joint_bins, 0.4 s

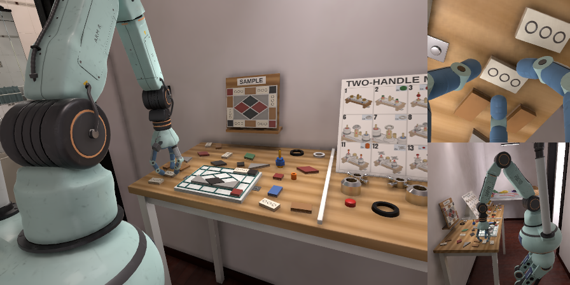R joints -17 21 129 -5 22 -64, 340 112 27, 1 1 -100, 9 100 1, 40, tips 0 -28 146, 25 14 146, -24 14 146. Torso joints 275. Base. Camera -230 -426 348, 81 49 -30, 49 -87 -11

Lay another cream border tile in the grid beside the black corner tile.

128 133 128 126 123 129 72 128 128 128 128 128 128 128 128 128 128 128 128 128
